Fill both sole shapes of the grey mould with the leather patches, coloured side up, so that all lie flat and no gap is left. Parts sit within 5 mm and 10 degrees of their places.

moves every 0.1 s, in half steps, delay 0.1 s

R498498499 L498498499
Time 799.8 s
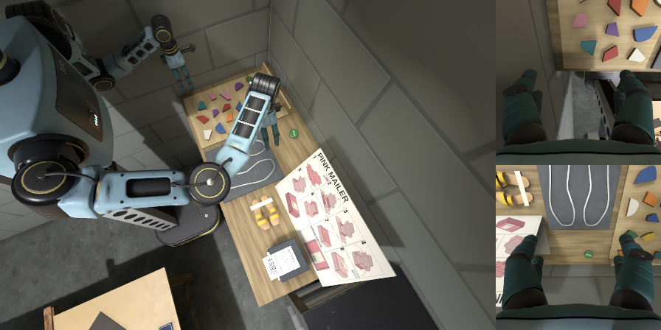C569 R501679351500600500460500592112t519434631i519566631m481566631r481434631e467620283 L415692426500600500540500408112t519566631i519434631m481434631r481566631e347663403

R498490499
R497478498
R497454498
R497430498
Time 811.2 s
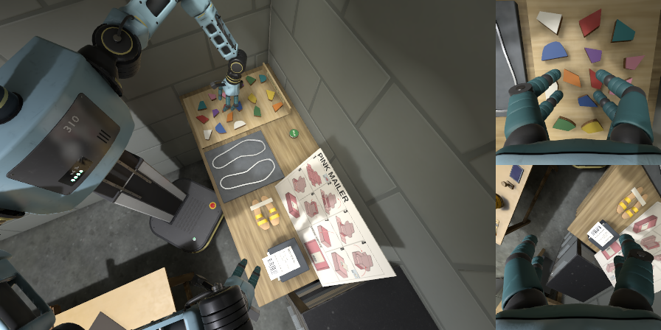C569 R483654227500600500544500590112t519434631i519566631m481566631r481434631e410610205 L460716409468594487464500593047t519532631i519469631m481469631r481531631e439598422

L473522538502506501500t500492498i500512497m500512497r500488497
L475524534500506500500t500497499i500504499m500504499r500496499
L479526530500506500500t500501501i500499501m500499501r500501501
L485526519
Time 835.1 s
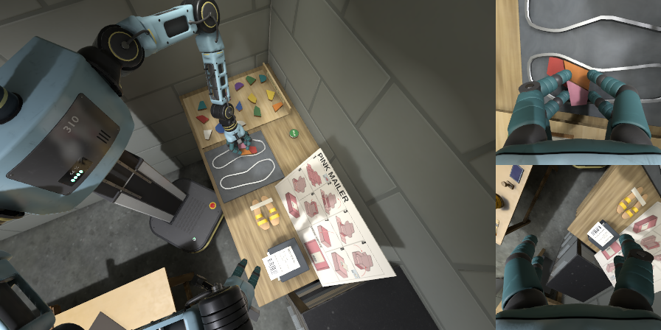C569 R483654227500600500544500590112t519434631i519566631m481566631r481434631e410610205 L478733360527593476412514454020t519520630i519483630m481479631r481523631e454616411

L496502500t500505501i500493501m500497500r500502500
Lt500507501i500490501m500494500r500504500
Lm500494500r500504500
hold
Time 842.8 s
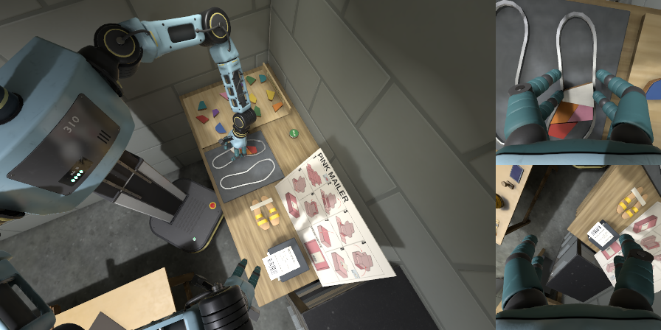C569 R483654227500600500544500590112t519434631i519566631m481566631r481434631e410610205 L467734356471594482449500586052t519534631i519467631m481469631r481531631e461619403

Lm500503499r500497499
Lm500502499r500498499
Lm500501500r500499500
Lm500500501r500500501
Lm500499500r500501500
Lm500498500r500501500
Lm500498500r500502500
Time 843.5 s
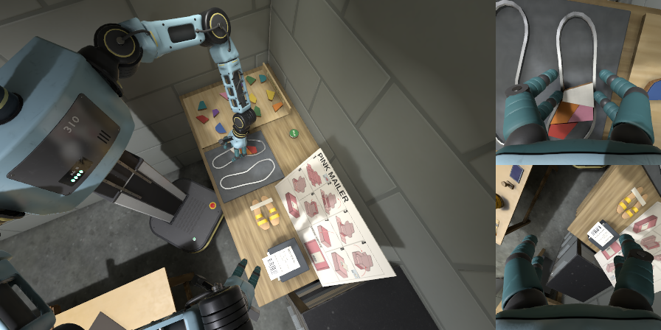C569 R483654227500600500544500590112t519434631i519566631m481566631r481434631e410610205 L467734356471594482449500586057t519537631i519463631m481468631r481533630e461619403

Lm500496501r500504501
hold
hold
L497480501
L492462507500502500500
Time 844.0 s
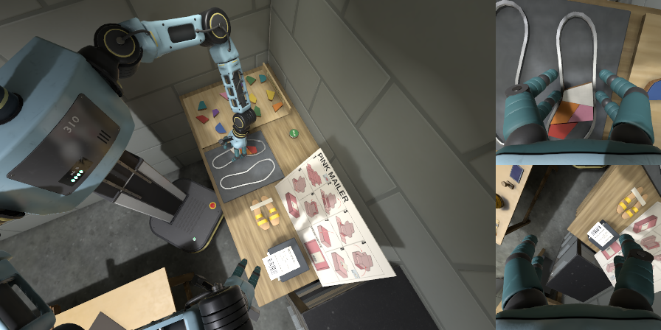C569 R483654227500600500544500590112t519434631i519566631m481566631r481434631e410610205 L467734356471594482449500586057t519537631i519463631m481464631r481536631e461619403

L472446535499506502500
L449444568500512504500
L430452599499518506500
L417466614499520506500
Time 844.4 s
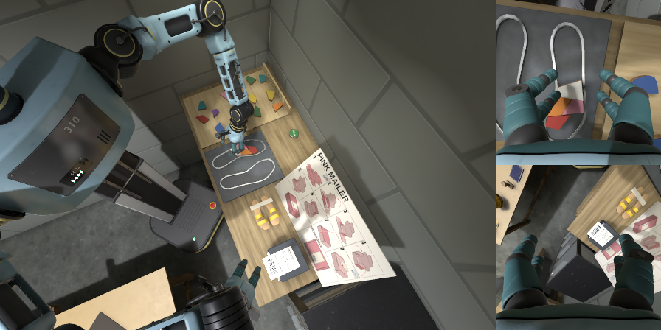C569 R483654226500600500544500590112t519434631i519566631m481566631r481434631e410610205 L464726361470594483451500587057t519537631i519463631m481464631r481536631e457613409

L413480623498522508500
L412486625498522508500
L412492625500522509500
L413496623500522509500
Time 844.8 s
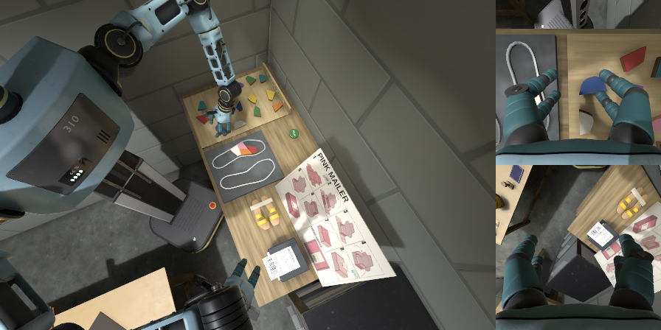C569 R483654227500600500544500590112t519434631i519566631m481566631r481434631e410610205 L449722382464592486463500593057t519537631i519463631m481464631r481536631e447603418

L413502623498522508500
L414506624498520508500
L417510619498520508500
L426514608498518508500
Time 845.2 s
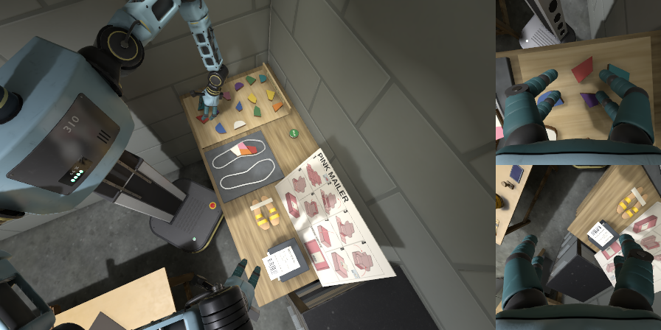C569 R483654227500600500544500590112t519434631i519566631m481566631r481434631e410610205 L434722404458590490475500597058t519537631i519463631m481464631r481536631e441598421

L444522583499516506500
L460528558500512504500
L477526531
L489518512
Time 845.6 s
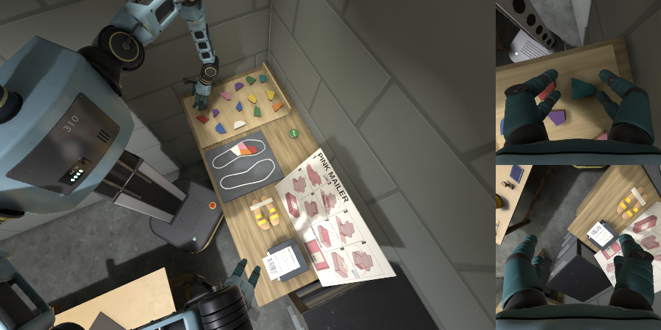C569 R483654227500600500544500590112t519434631i519566631m481566631r481434631e410610205 L423726421454588492485500599058t519537631i519463631m481464631r481536631e442601421

hold
hold
hold
L497508501
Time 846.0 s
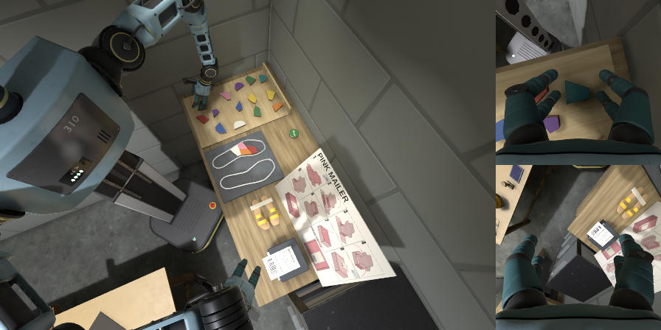C569 R483654227500600500544500590112t519434631i519566631m481566631r481434631e410610205 L422728422453588493486500599058t519537631i519463631m481464631r481536631e444603420

L497518501
L498528499
L498532499t500494500i500505501m500505500r500495500
L498526499t500490500
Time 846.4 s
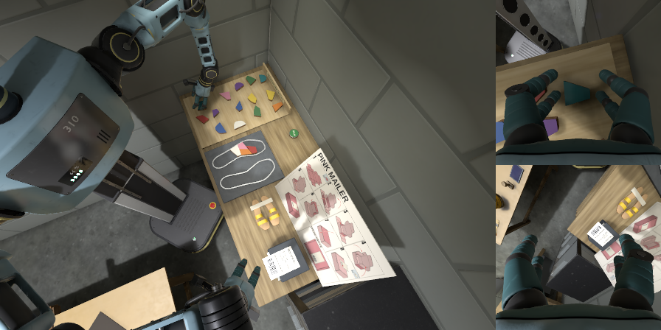C569 R483654227500600500544500590112t519434631i519566631m481566631r481434631e410610205 L422731422453588493486500599058t519537631i519463631m481464631r481536631e445606419

L498518499t500495500i500505500m500505500r500495500
L498510499t500494500i500505500m500505500r500495500
Li500505500m500506500r500495500
Lt500496499i500504499m500504499r500496499
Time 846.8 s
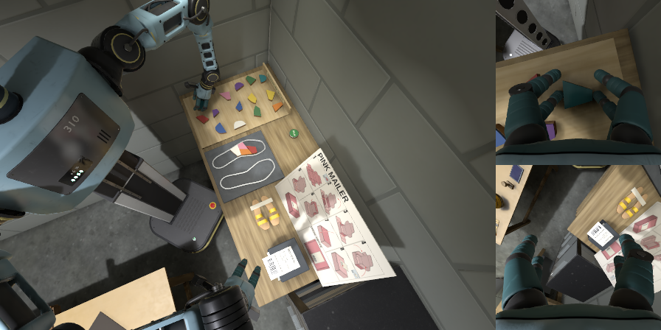C569 R483654227500600500544500590112t519434631i519566631m481566631r481434631e410610205 L422735422453588493486500599045t519530631i519468631m481468631r481532631e447610417

Lt500497499i500504499m500505499r500495499
hold
L498496499t500501500i500501500m500504500
L498480499m500505500r500495500
L501462494r500494500
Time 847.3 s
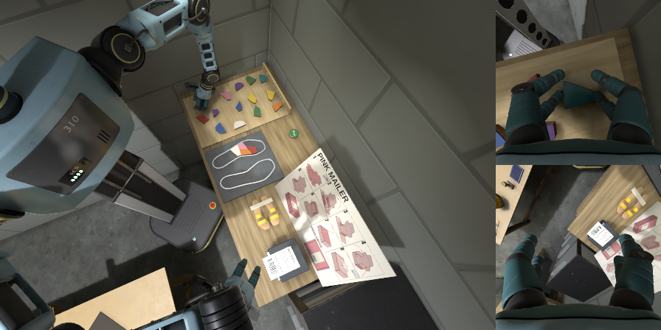C569 R483654227500600500544500590112t519434631i519566631m481566631r481434631e410610205 L422735422453588494486500599036t519525631i519473631m481470631r481530631e447610417

L517448461499494497500m500506499
L537442424499488497500m500507499r500493499
L554450393500484500500r500492499
L565464376500482500500m500508498
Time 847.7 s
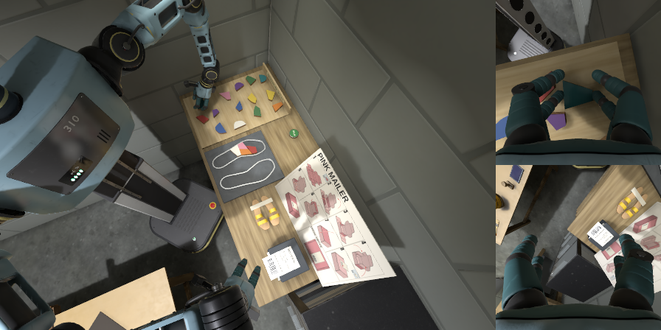C569 R483654227500600500544500590112t519434631i519566631m481566631r481434631e410610205 L425727417454589492483500599037t519526631i519473631m481470632r481530632e443602420

L572478368500480500500m500509498r500491498
L572486366498480499500
L571492365498480499500m500510498r500490498
L569496364498480499500
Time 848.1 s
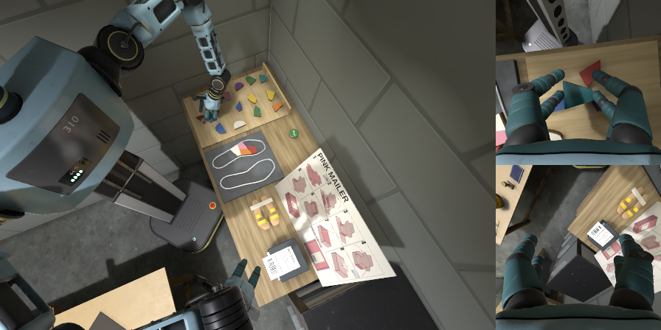C569 R483654226500600500544500590112t519434631i519566631m481566631r481434631e410610205 L438722394456589488472499596037t519526631i519473631m481470631r481530632e444601420

L571500365498478499500m500511498r500489498
L570504367498478499500
L567510372498480499500m500512497r500488497
L560516385500482500500
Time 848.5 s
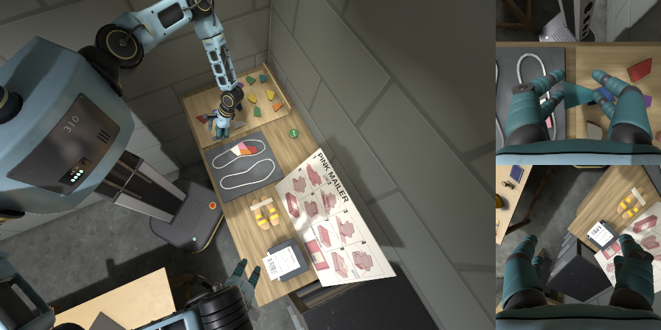C569 R483654227500600500544500590112t519434631i519566631m481566631r481434631e410610205 L451722370458589482460500592037t519526631i519473631m481470632r481530632e451609415

L546524411500486500500m500513497r500487497
L530530441
L513528468498496499500m500514497r500487497
L502518488r500486497e512514482
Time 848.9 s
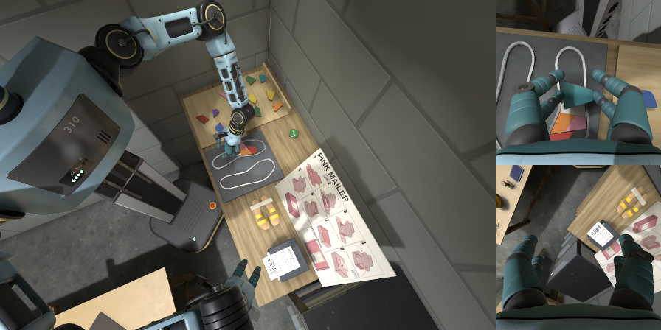C569 R483654226500600500544500590112t519434631i519566631m481566631r481434631e410610205 L460726353459588478452499588037t519526631i519473631m481470631r481529631e459618406

L499508497m500515497e507504490
L498502499r500485496
Lm500516496
Lr500484496
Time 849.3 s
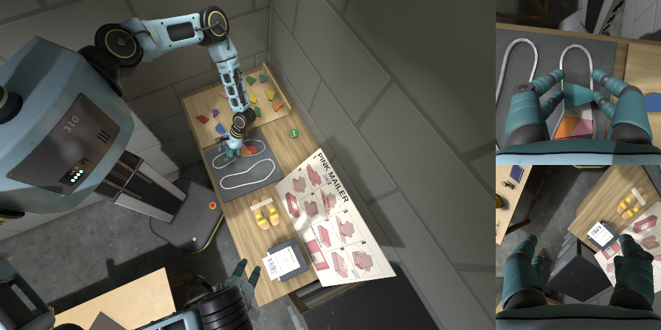C569 R483654227500600500544500590112t519434631i519566631m481566631r481434631e410610205 L461729352459588477451500587037t519526631i519473631m481471631r481529631e460619404

Lm500517496
Lr500483496
Lm500518496
hold
L496502498m500519495r500482495
L496506498500498500500
L496510498m500520495r500481495
L496514498
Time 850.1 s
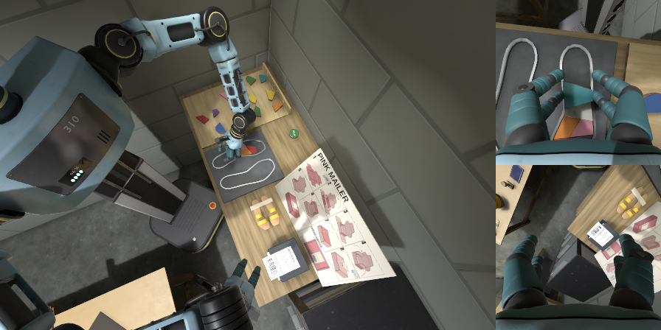C569 R483654227500600500544500590112t519434631i519566631m481566631r481434631e410610205 L461730352459588477451500587037t519526631i519473631m481471631r481529631e460620404

L498512499m500521495
L498510499r500480495
L500508500
L498510499t500507500i500493500m500515496r500486496
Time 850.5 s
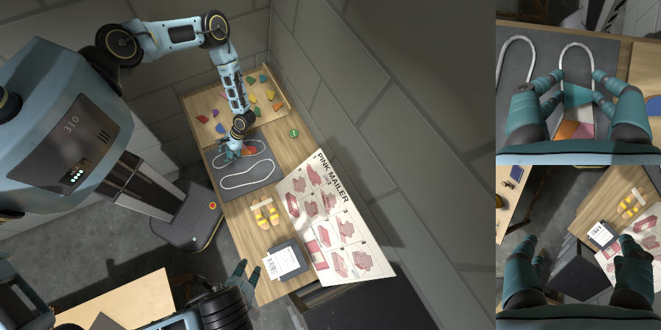C569 R483654227500600500544500590112t519434631i519566631m481566631r481434631e410610205 L461732351459588477450500587037t519526631i519473631m481471631r481529631e460621403

Lt500509500i500491500m500512496r500489497
Lm500511497r500491497
Lm500509497r500491497
Lm500508498r500492498
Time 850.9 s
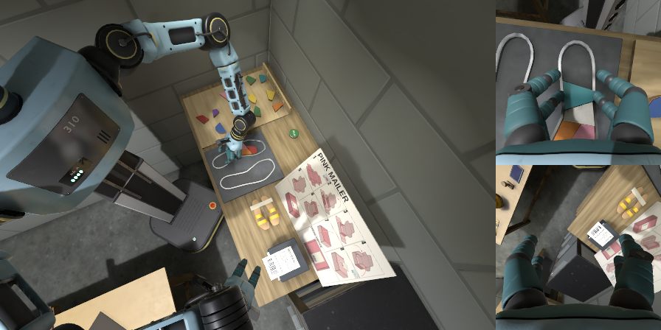C569 R483654227500600500544500590112t519434631i519566631m481566631r481434631e410610205 L461733351459588477450500587052t519534631i519466631m481471631r481530631e461622402

Lm500507498r500493498
Lm500506498r500494498
Lm500504498r500495499
Lm500503499r500496499
Lm500502499r500497500
Lm500501500r500498500
Lm500501500r500499500
Lm500500501r500500501
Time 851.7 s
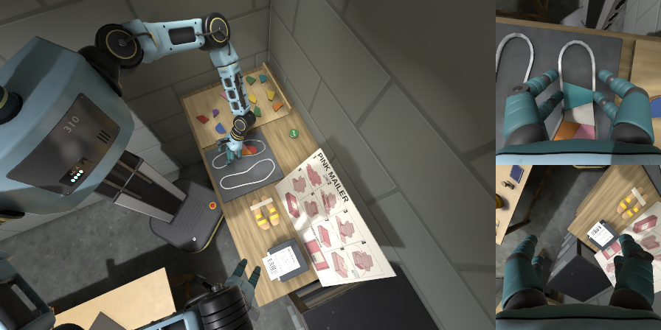C569 R483654227500600500544500590112t519434631i519566631m481566631r481434631e410610205 L461733351459588477450500587055t519535631i519464631m481469630r481531630e461622402

Lm500499501r500501501
Lm500498501r500502501
Lm500497500r500503500
Lm500497500r500503500
Lm500497500r500503500
L497496501
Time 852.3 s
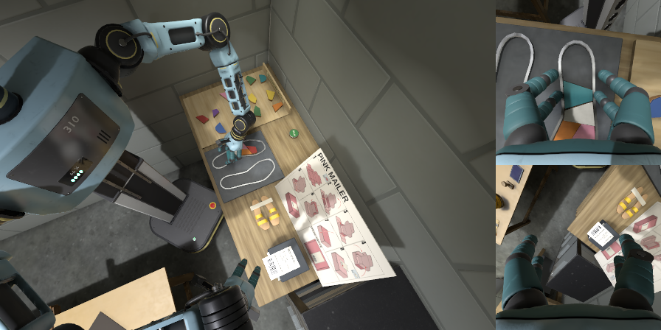C569 R483654227500600500544500590112t519434631i519566631m481566631r481434631e410610205 L461733351459588477450500587055t519535631i519464631m481466631r481534631e461622402

L497480501
L500460509501504498500r500501500
L509446546501522494500
L520446588500544487500t500495500i500505500m500505500r500495500
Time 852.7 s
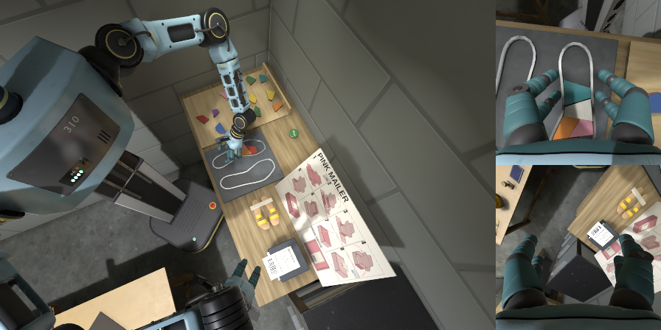C569 R483654226500600500544500590112t519434631i519566631m481566631r481434631e410610205 L461729353459589478452500588055t519535631i519464631m481465631r481535631e460620404

L531456624501562485500
L536470643503572486500t500495500m500505500
L541482652504576488500t500498500i500503500m500503500r500497500
L542488653507578492500t500497499i500506499m500505499r500494499
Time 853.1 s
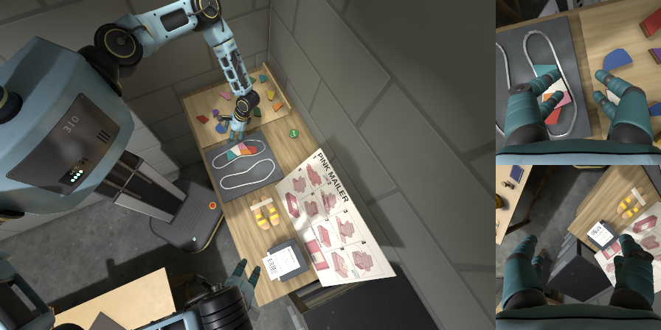C569 R483654227500600500544500590112t519434631i519566631m481566631r481434631e410610205 L467722374462592493487503599046t519530631i519469631m481469631r481531631e455611411

L543494651506578497500t500498500i500503500m500503500r500497500
L545498652507578499500t500500501i500501500m500500501r500499500
L547502653507578504500t500501501m500499501r500502501
L546504650510576507500r500502500
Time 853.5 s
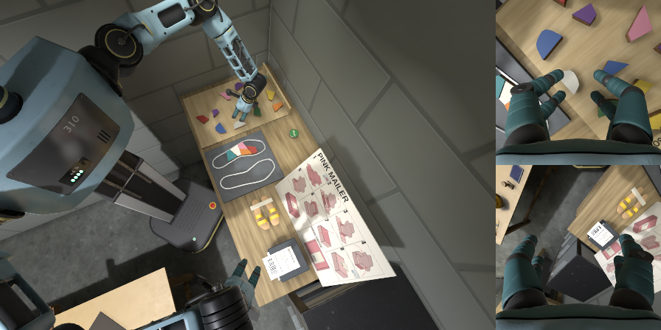C569 R483654227500600500544500590112t519434631i519566631m481566631r481434631e410610205 L476722402466593512534500594041t519529631i519472631m481471631r481528631e453609414

L546508641510574510500
L544514629510568510500e521528477
L533522602509554509500e527532471
L524526572507538508500e523536469
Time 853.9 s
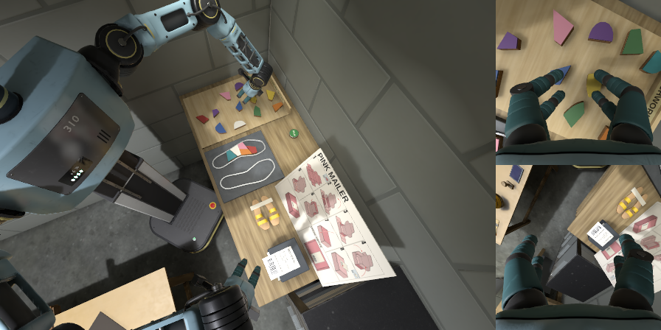C569 R483654227500600500544500590112t519434631i519566631m481566631r481434631e410610205 L484724427469590531570500572042t519530631i519471631m481471631r481529631e454612412

L512522541
L505518516504510502500
hold
L498504499501502498500
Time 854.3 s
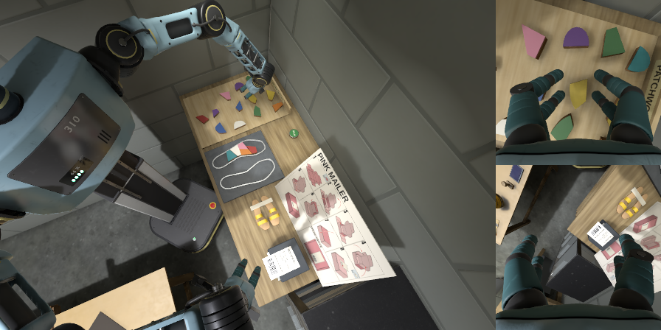C569 R483654227500600500544500590112t519434631i519566631m481566631r481434631e410610205 L487728434470588536578501562042t519530631i519471631m481471631r481530631e458617408

hold
L497498501
hold
hold
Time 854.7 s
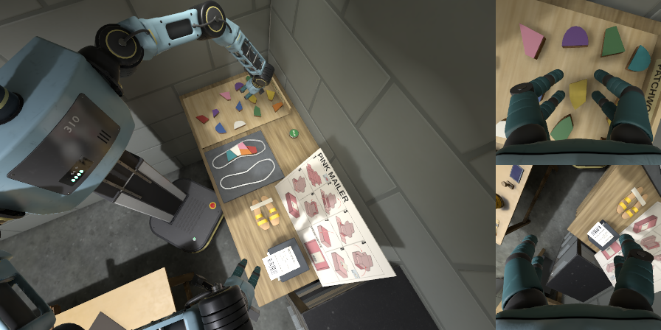C569 R483654227500600500544500590112t519434631i519566631m481566631r481434631e410610205 L487728434471588537578500562042t519530631i519471631m481471631r481530631e458617407

hold
L498508499
L499518497
L499526497
L497528496t500495500i500504501m500506500r500494500
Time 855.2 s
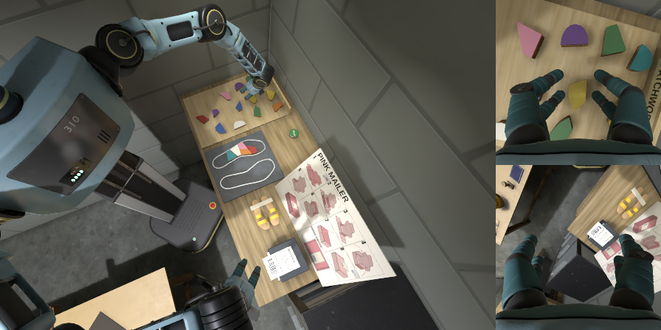C569 R483654227500600500544500590112t519434631i519566631m481566631r481434631e410610205 L487730434471588537579500562042t519530631i519471631m481471631r481530631e458619406

L496524498r500490500
L496518500t500495500i500504500m500506500r500495500
L498508499t500494500i500505500m500506500r500495500
Lt500494500i500506500m500501500r500499500
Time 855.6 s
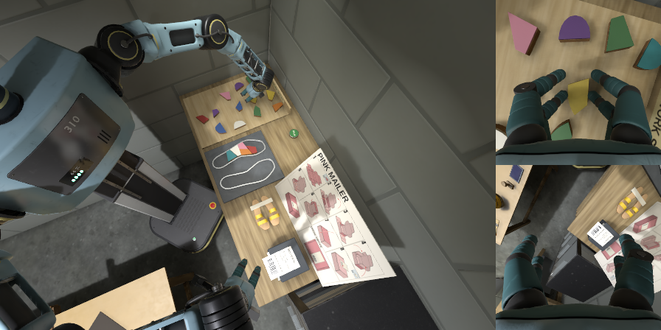C569 R483654227500600500544500590112t519434631i519566631m481566631r481434631e410610205 L487735434471588536578500562034t519525631i519475631m481476632r481523631e459623403

Lt500499500i500501500m500502499
Lt500498499i500504499m500507498r500494499
hold
L496496498t500497499i500505498m500509498r500493498
L496478498i500503499
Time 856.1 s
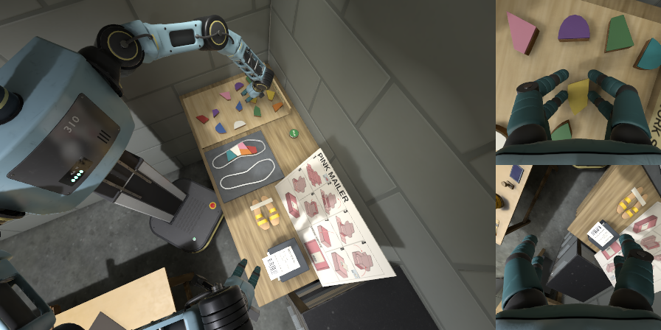C569 R483654227500600500544500590112t519434631i519566631m481566631r481434631e410610205 L487735434471588537578500562025t519520631i519480631m481476631r481522631e459624403

L498458492498508499500
L499444468484538500500t500499500i500501500
L500444436470572500500
L501456410462600500500
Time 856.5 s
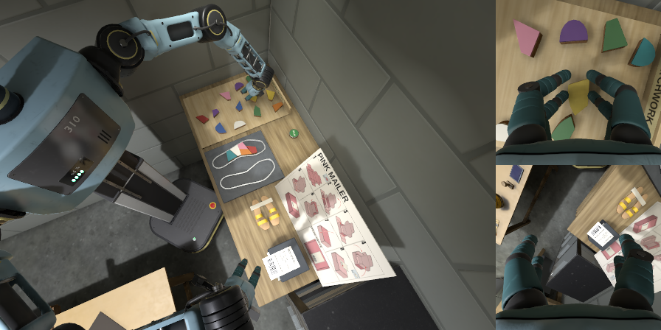C569 R483654227500600500544500590112t519434631i519566631m481566631r481434631e410610205 L487729432474589536583502556020t519518630i519482630m481477631r481523631e457617408

L503468394462616495500
L505482387468624492500
L507488383476626489500
L505494378485626485500
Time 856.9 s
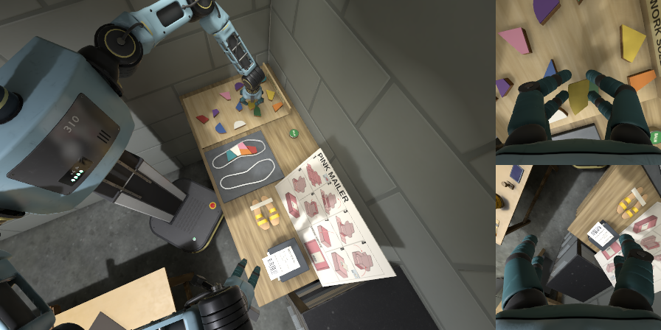C569 R483654227500600500544500590112t519434631i519566631m481566631r481434631e410610205 L489723415497596526600505492019t519518630i519483630m481477631r481523631e450606416

L503496377492624482500
L499500372499622477500
L496504373505620473500
L493508378513614471500
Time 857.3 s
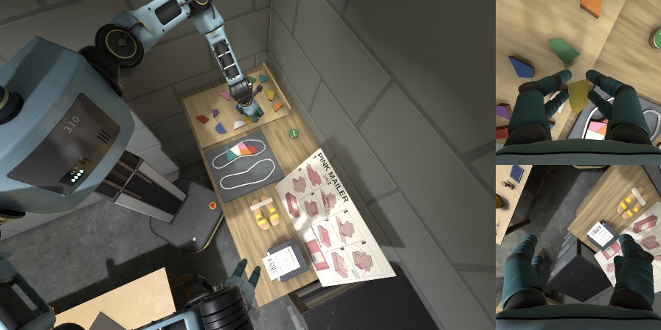C569 R483654227500600500544500590112t519434631i519566631m481566631r481434631e410610205 L491723393522597513566495425019t519518630i519483630m481477631r481523631e449605417

L490514388516602470500e528538474
L491524411516578475500
L494530435513554480500
L494526465508530489500
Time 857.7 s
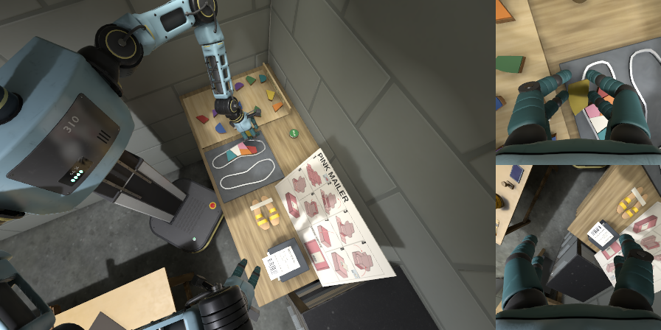C569 R483654226500600500544500590112t519434631i519566631m481566631r481434631e410610205 L490725373543590501509497400019t519518630i519483630m481477631r481523631e453611413

L495518484503514495500
hold
L496504500
L497500501
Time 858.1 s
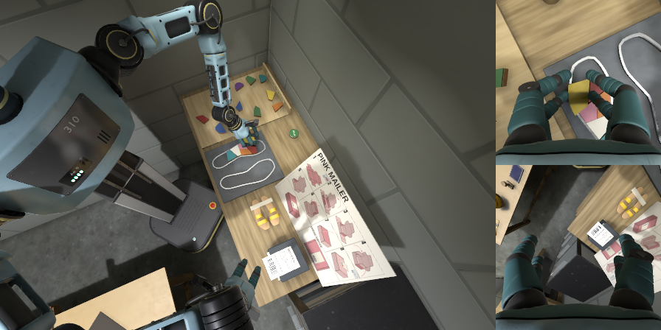C569 R483654227500600500544500590112t519434631i519566631m481566631r481434631e410610205 L490729369547588498495500400019t519518630i519483630m481477631r481523631e455616410

hold
hold
hold
L499500502488500501500
L499504502477500501500
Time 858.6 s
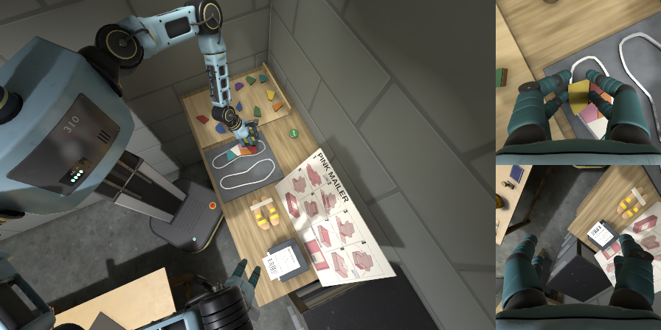C569 R483654226500600500544500590112t519434631i519566631m481566631r481434631e410610205 L490729369547588498495500400019t519518630i519483630m481477631r481523631e455616410

L499508506468500501500
L496510507468500501500
L494510503478500502500
L492508498
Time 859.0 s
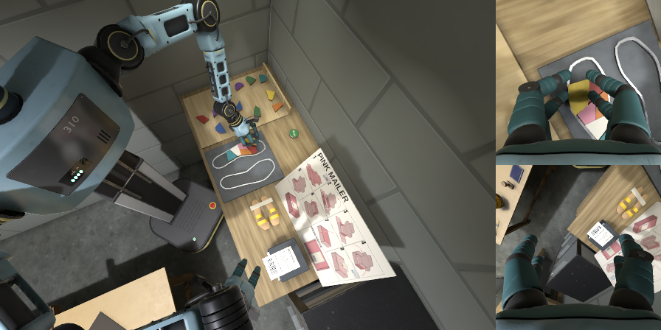C569 R483654227500600500544500590112t519434631i519566631m481566631r481434631e410610205 L490730369547587483495484401019t519518630i519483630m481477631r481523631e453615412

L494508494
L495506497
L496504498t500503500i500497501m500504499r500496499
Lt500507501i500492501m500498500r500501500
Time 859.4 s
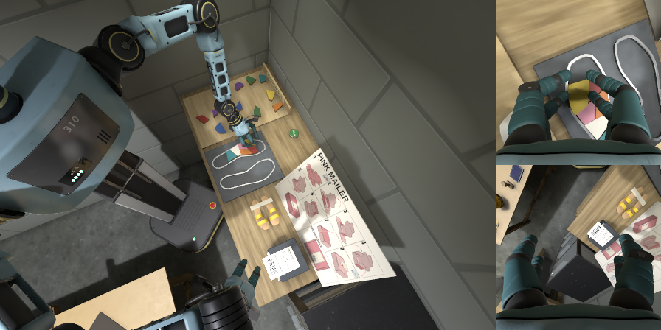C569 R483654226500600500544500590112t519434631i519566631m481566631r481434631e410610205 L489732369546586480495479402019t519518630i519483630m481477631r481523631e453616412

Lt500510501i500489501m500495500r500505500
Lm500494500r500506500
hold
L498498499r500502500
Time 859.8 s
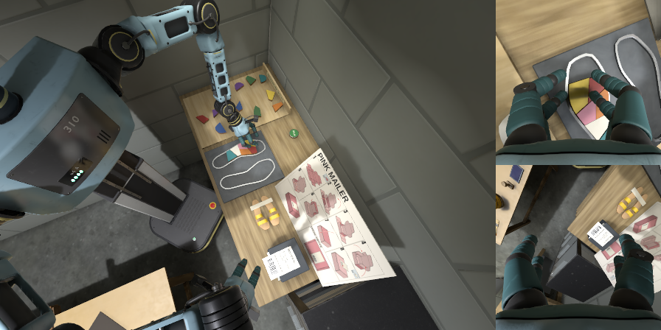C569 R483654227500600500544500590112t519434631i519566631m481566631r481434631e410610205 L489732369546586480495480402036t519527631i519474631m481474631r481526631e453616411

Lm500499500
hold
hold
L497480501
L498462508500498500500
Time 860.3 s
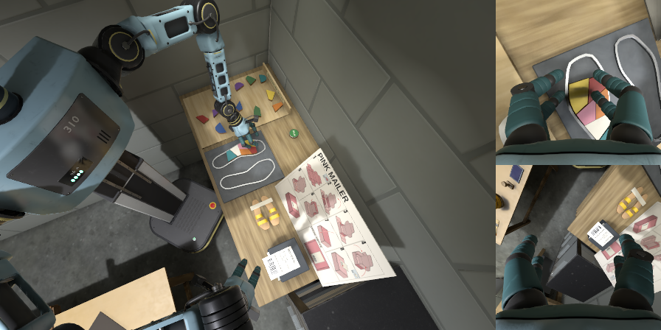C569 R483654227500600500544500590112t519434631i519566631m481566631r481434631e410610205 L489732369546587480495480402040t519528631i519472631m481471631r481529631e453616411

L497448544503488504500
L497448585506474506500t500506500i500494500m500495500r500505500
L497458619510464507500t500509500i500490500m500491500r500509500
L496470637511458508500i500491500
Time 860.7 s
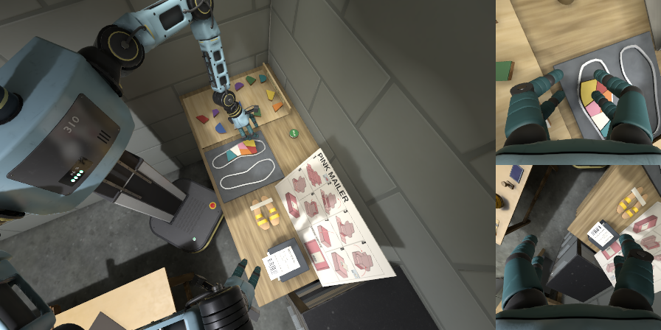C569 R483654226500600500544500590112t519434631i519566631m481566631r481434631e410610205 L489724378545588486505482402045t519531631i519470631m481470631r481530631e450608416

L496482646512456507500t500505500
L497488648513454505500
L497492648515454501500
L495494647516454500500
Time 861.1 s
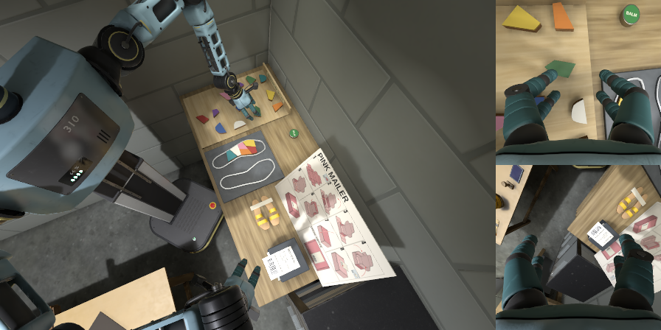C569 R483654227500600500544500590112t519434631i519566631m481566631r481434631e410610205 L489721405543590505532489406058t519537631i519463631m481463631r481537631e444600420

L492498648517454498500
L492500648515454497500
L492504648516454495500
L493508647516456491500
